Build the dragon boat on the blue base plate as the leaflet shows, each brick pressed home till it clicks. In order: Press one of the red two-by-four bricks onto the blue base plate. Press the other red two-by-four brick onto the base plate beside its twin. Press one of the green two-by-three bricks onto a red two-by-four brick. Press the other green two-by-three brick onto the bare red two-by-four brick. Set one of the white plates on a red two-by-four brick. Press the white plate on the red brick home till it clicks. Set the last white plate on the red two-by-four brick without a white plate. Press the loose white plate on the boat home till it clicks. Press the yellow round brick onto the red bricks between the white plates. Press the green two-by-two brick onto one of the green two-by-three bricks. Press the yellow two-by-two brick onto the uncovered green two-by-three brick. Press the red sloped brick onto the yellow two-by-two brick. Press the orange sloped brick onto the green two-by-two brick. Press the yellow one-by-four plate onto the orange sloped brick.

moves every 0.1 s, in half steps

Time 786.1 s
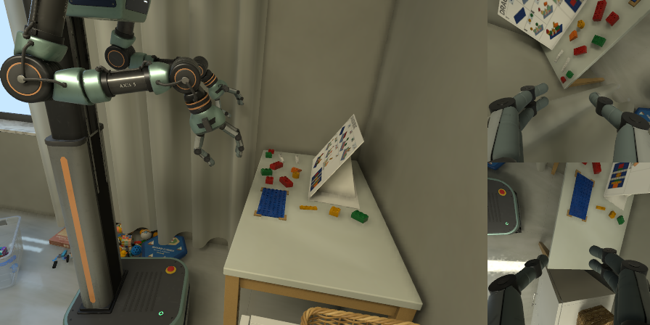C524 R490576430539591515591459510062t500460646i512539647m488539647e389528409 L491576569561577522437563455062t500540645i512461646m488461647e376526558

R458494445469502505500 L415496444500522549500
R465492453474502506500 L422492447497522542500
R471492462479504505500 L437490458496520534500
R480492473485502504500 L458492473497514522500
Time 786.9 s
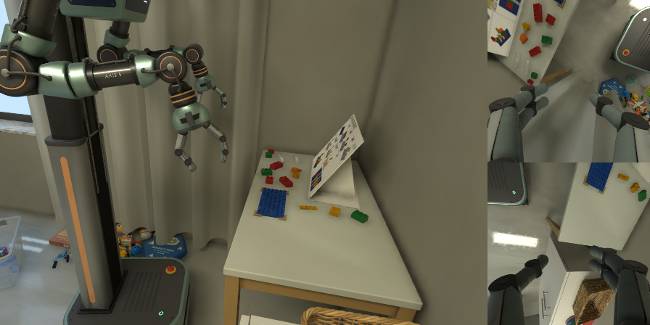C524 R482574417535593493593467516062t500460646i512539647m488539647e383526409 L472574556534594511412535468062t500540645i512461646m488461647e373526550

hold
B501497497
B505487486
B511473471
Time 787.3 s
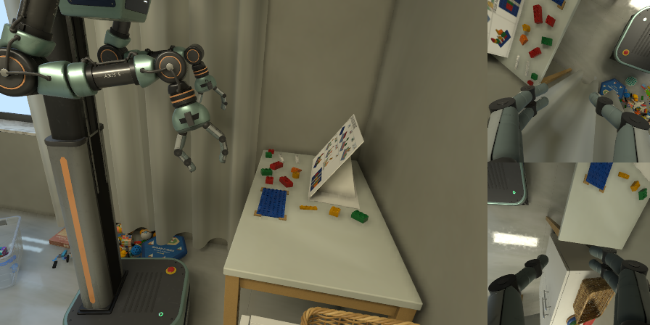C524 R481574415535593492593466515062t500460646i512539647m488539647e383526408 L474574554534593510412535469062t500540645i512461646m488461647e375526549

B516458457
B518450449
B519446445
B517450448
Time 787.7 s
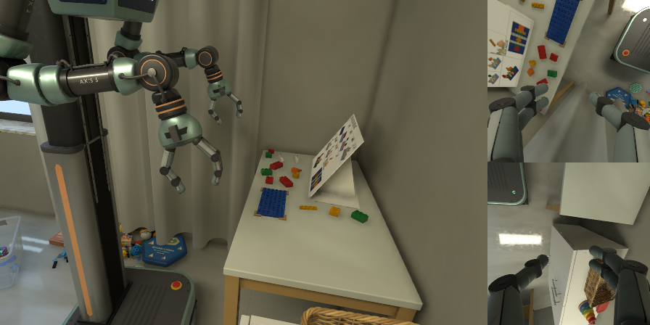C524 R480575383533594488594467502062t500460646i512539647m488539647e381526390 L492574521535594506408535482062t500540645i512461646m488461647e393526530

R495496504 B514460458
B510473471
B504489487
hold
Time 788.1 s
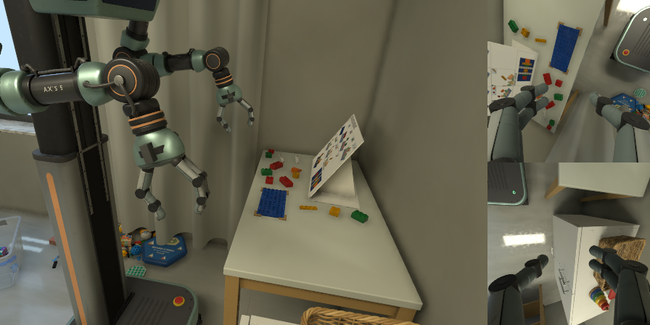C524 R475575362532594486594466493062t500460646i512539647m488539647e377526381 L500574499535593504407536491062t500540645i512461646m488461647e403526520

hold
L499500504
hold
hold
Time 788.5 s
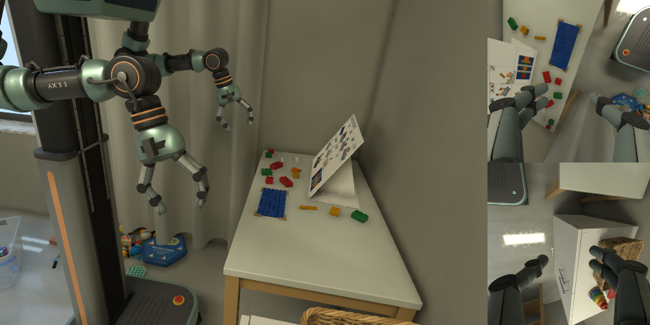C524 R475574366532593485594466493062t500460646i512539647m488539647e378526381 L499575503535593503407535490062t500540645i512461646m488461647e402526520

hold
hold
hold
hold
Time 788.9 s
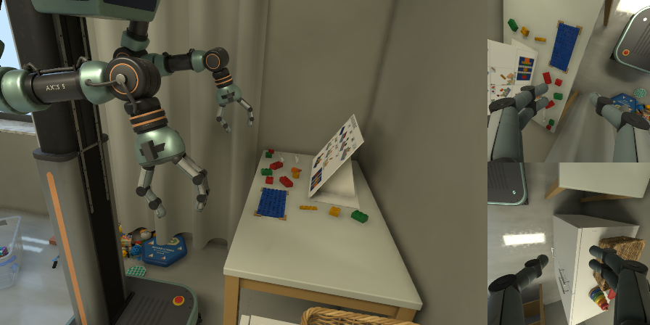C524 R475574364532593485594467493062t500460646i512539647m488539647e378526381 L500574501535593503407535490062t500540645i512461646m488461647e402526519

R499502502 L499502502
R498510499e500512500 L498510499e500512500
R500522497e500524500 L500522497e500524500
R500534500e500536500 L500534500e500536500
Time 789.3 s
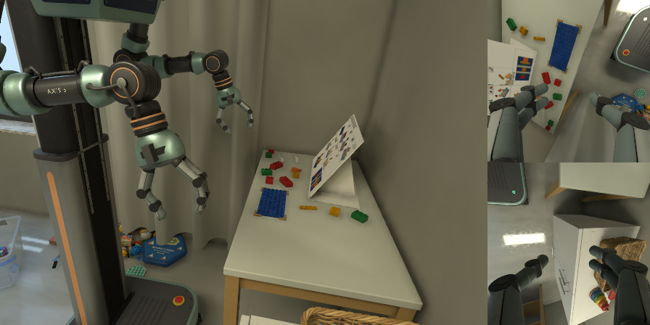C524 R475577364532593485594467493062t500460646i512539647m488539647e378528381 L500577501535594503407535490062t500540645i512461646m488461647e402528519

R500544500e499540502 L500544500e500540500
R499550502e499542502 L499550502e498542499
R499550502e499542502 L499550502e498542499
R500546500e499542502 L500546500e498542499
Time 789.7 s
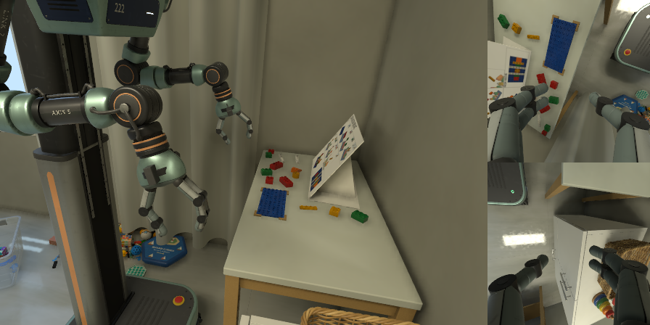C524 R475587365532593485594466493062t500460646i512539647m488539647e378536381 L500587502535594503407535490062t500540645i512461646m488461647e402537519

R498540499e500542500 L498538499e500542500
R498538499e500542500 L498538499e500542500
R500540500e500542500 L500540500e500542500
R500538500e500542500 L500540500e500542500
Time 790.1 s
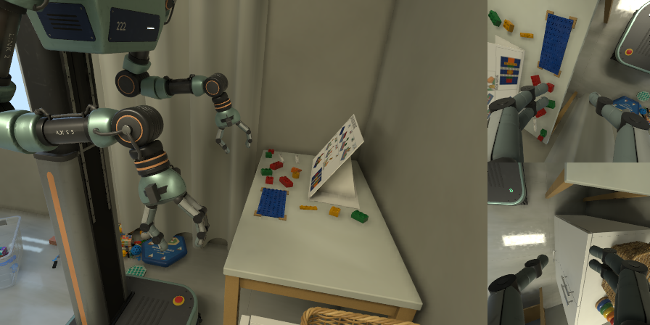C524 R475596364532593485594467493062t500460646i512539647m488539647e378545381 L500596501535594503407535490062t500540645i512461646m488461647e402545519

R499540502e500542500 L500540500e500542500
R499540502e500542500 L500540500e500542500
R500540500e500542500 L499538502e500542500
R500540500e501542498 L499540502e500542500
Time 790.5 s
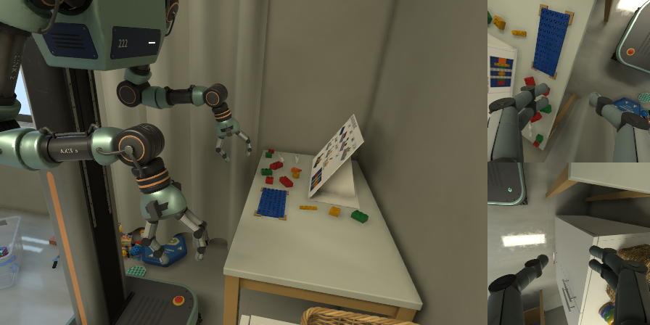C524 R475604365532593485594467493062t500460646i512539647m488539647e378554381 L500604501535593503407535490062t500540645i512461646m488461647e402554519

R498540499e498542499 L498540499e500542500
R498540499e498542499 L498540499e500542500
R500540500e500544500 L500540500e500544500
R499534502e501544498 L500536500e500544503
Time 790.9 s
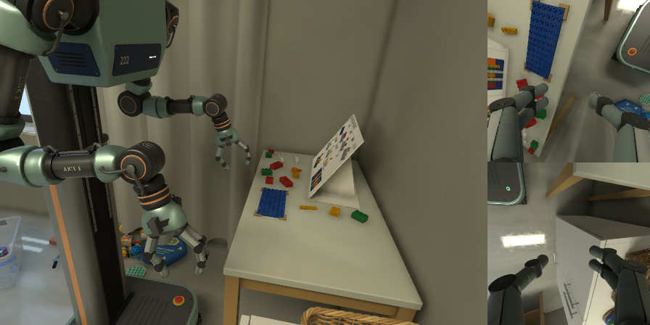C524 R475614364532593485594467493062t500460646i512539647m488539647e378563381 L500613501535594503407535490062t500540645i512461646m488461647e402563519

R499524502e500538497 L500524500e502538504
R500512500
L499502502
hold
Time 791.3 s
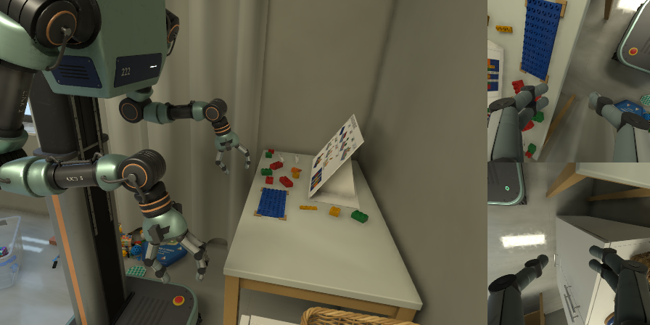C524 R475617365532593485594466493062t500460646i512539647m488539647e378568381 L500616502535593503407536490062t500540645i512461646m488461647e402568520

hold
hold
L520502507498498503500
L543504518497496505500
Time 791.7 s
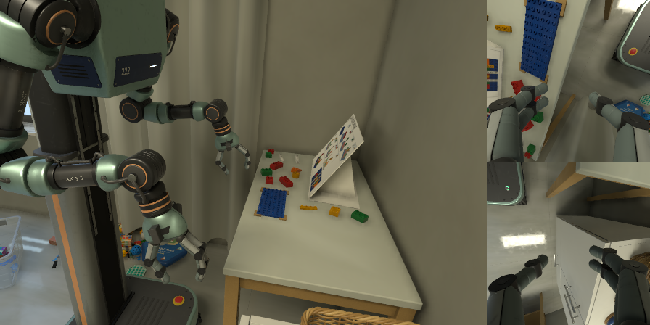C524 R475617364532593485594466493062t500460646i512539647m488539647e378568381 L501617502535594503407535490062t500540645i512461646m488461647e404569521

L571500531497492505500
L587498537497490505500
L598492542497488498500
L598488542499486492500
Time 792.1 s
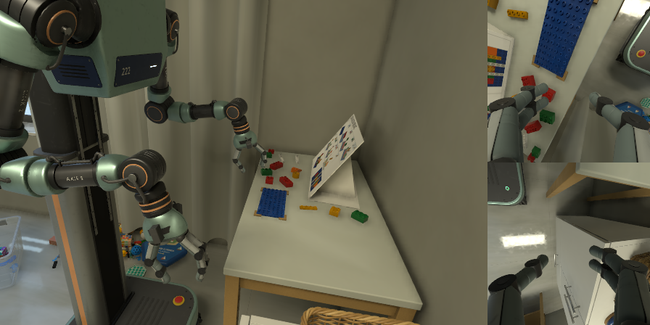C524 R475617365532593485594467493062t500460646i512539647m488539647e378568381 L518617509532595502407532482062t500540645i512461646m488461647e424570532

L598488542500486493500
L598490542498486499500
L602498543495486514500
L594510540494488530500
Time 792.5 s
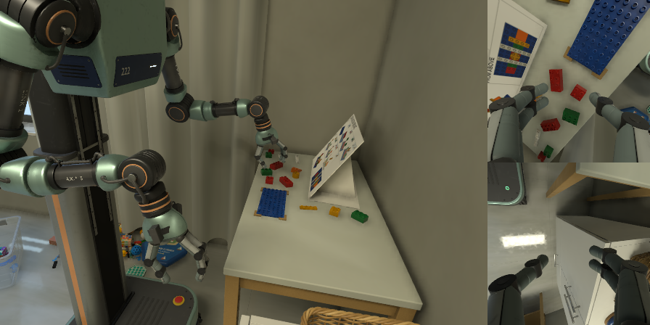C524 R475617365532593485594466493062t500460646i512539647m488539647e378568381 L539616519531595504409530472062t500540645i512461646m488461647e445569534

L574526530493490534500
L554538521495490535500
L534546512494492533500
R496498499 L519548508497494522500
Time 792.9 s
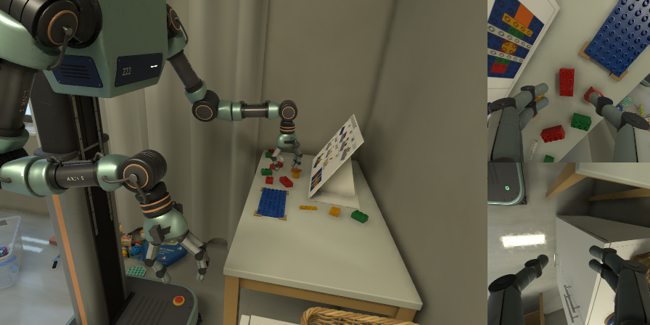C524 R476617365532594485594467493062t500460646i512539647m488539647e378568381 L552623524506600501407505465062t500540645i512461646m488461647e469564527

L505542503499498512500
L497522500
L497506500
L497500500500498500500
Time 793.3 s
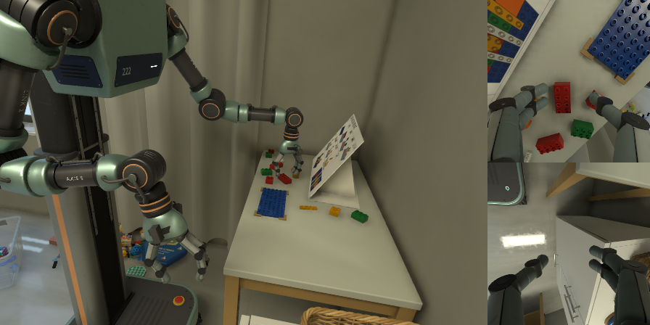C524 R475617365532593485594467493062t500460646i512539647m488539647e377568381 L552629524500600500407500464062t500540645i512461646m488461647e473562524

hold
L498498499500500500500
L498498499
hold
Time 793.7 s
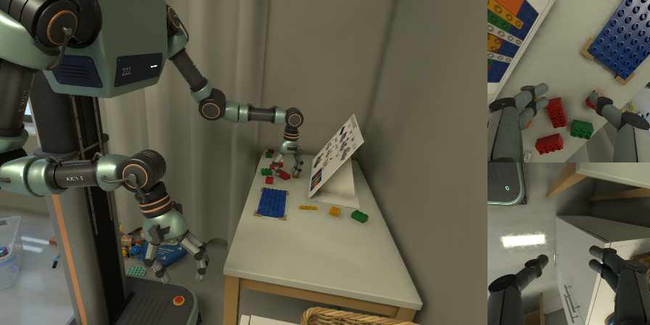C524 R475617365532593485594467493062t500460646i512539647m488539647e377568381 L552629524500600500407500463062t500540645i512461646m488461647e473562524

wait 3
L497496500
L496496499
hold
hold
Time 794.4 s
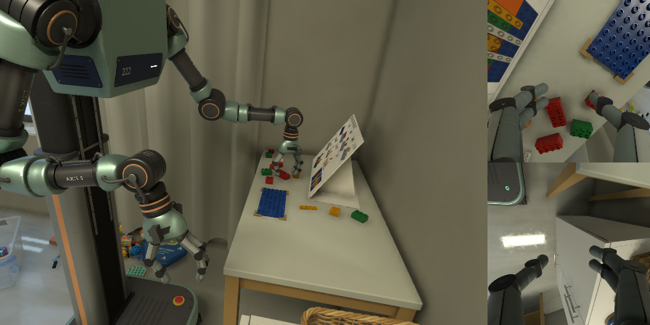C524 R475617365532593485594467493062t500460646i512539647m488539647e377568381 L552629524500600500407500463062t500540645i512461646m488461647e473562524

hold
L499498502501510498500t500495500i500505500m500505500
L498498506501524496500
L497498510503538492500t500495500i500505500m500505500
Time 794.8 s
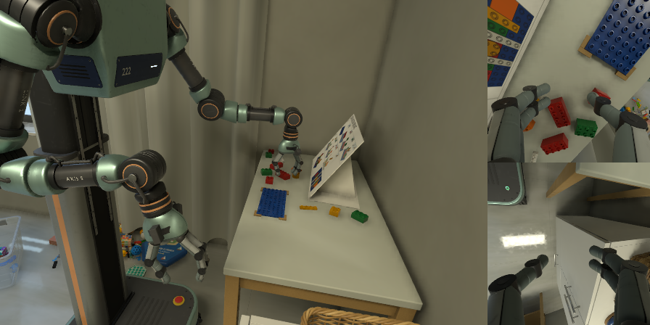C524 R475617365532594485594467493062t500460646i512539647m488539647e377568381 L552629525502600500403502474054t500536645i512465647m488465647e472562525

L496498512504546488500t500495500i500505500m500505500
L496496512507548483500t500498500i500502500m500502500
L495498511509550480500t500490498i500508499m500508499
L494498508512550479500t500497500i500503500m500503500
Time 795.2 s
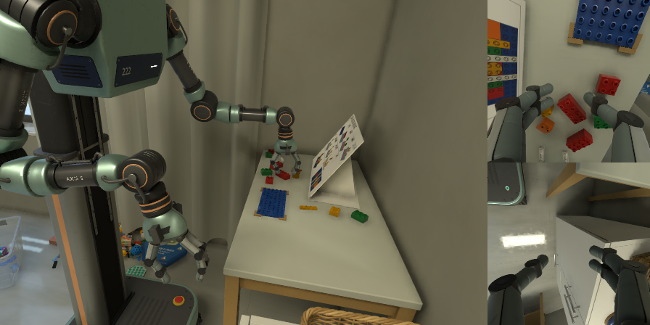C524 R475617365532593485594467493062t500460646i512539647m488539647e377568381 L552629527515599503402514510042t500529645i512471646m488471646e465565528

L494498508514548480500t500489498i500509499m500509499
L496498509516548482500t500503501i500499500m500499500
L497500510517548483500
L496500509519548484500
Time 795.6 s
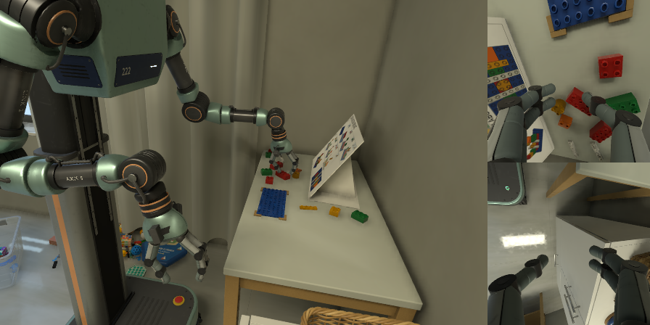C524 R475617365532593485594467493062t500460646i512539647m488539647e378568381 L552629529529595507414523546041t500530645i512472646m488472646e457567532

L496498509519550487500
L496498509521550491500
L497498510522550496500
L497498510522550501500
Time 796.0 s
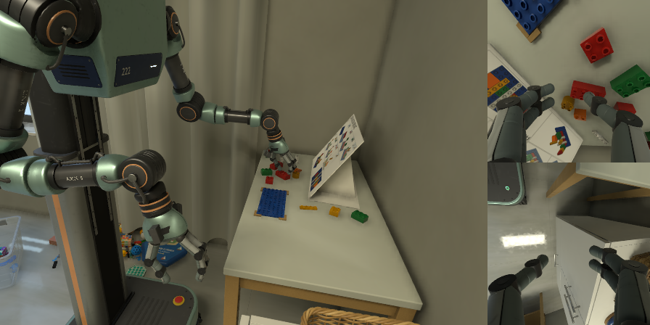C524 R475617365532593485594467493062t500460646i512539647m488539647e378568381 L552629531537592509438518576043t500531645i512471646m488471646e451568534

L497498510520550502500
L497500510522552503500
L499498509521550505500
L499498509520550509500
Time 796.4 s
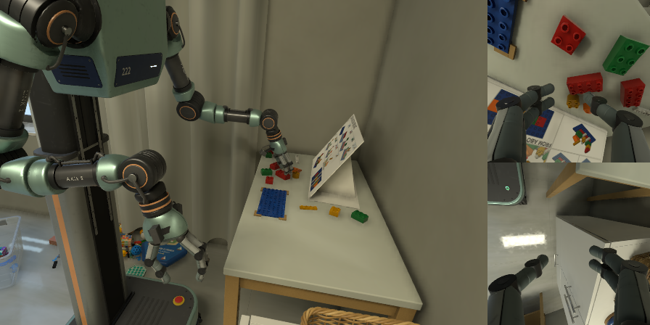C524 R475617365532593485594467493062t500460646i512539647m488539647e378568381 L552629534537592509470503595043t500531645i512471646m488471646e451567536

L499496509519552511500
L497496510517550514500
L499498512513550519500
L500496510511550523500
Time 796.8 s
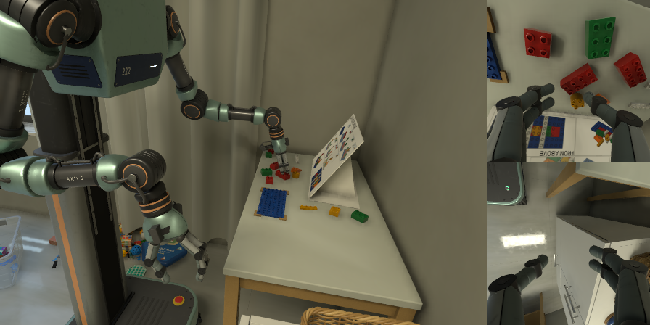C524 R475617365532593485594467493062t500460646i512539647m488539647e378568381 L552629536529595507506491599043t500531645i512471646m488471646e454566536

L500496510510550524500
L500498510508550523500
L500498510505548523500
L499496512503548524500
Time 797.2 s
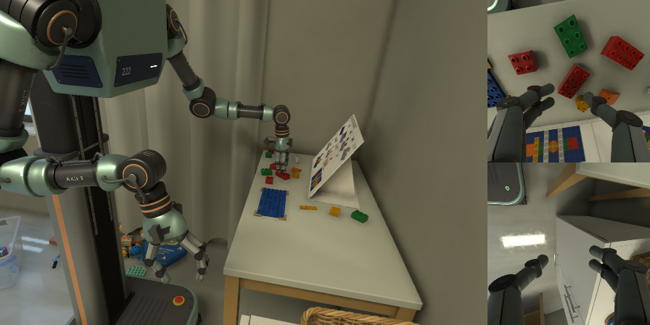C524 R475617365532593485594467493062t500460646i512539647m488539647e378568381 L552629538514599504542490590043t500531645i512471646m488471646e463563535

L500496510498550523500
L499498512498550520500
L499498512498550516500
L499498509500542510500
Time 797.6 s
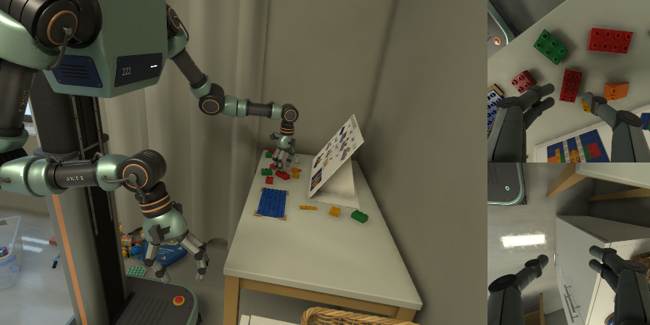C524 R475617365532593485594467493062t500460646i512539647m488539647e378568381 L551629540501600500572499570043t500531645i512471646m488471646e471559534

L498496506499532504500
L498496503499518502500
hold
hold
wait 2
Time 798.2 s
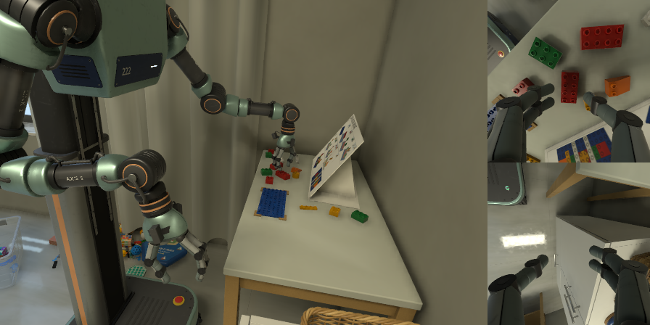C524 R475617365532593485594467493062t500460646i512539647m488539647e377568381 L551629541500600500579500561043t500531645i512471646m488471646e473558534

L501514498
L502530497
L502538497500502500500
L501536498
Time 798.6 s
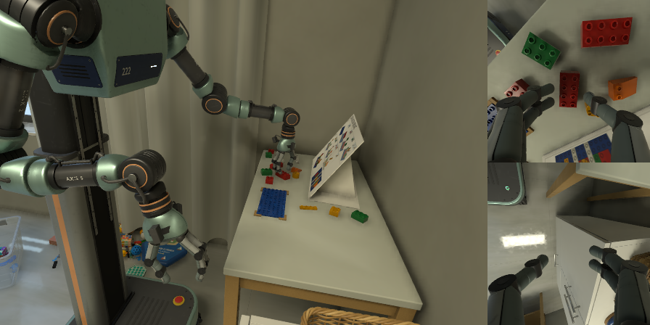C524 R475617365532593485594467493062t500460646i512539647m488539647e377568381 L552634541500600499579501561043t500531645i512471646m488471646e475558531

L497522500
hold
hold
L498498499
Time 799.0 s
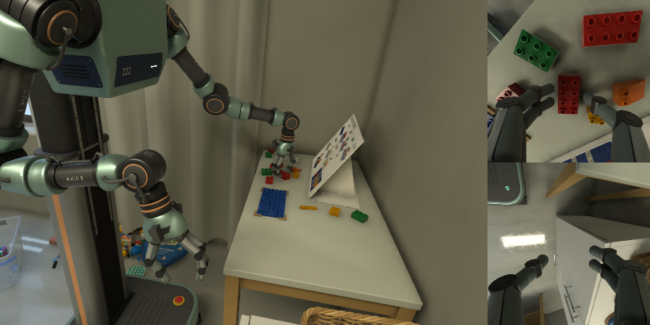C524 R475617365532593485594467493062t500460646i512539647m488539647e377568381 L552637541500600500579500561043t500531645i512471646m488471646e476558531

hold
hold
Lt500496500i500503500m500503500
Lt500495500i500504500m500504500
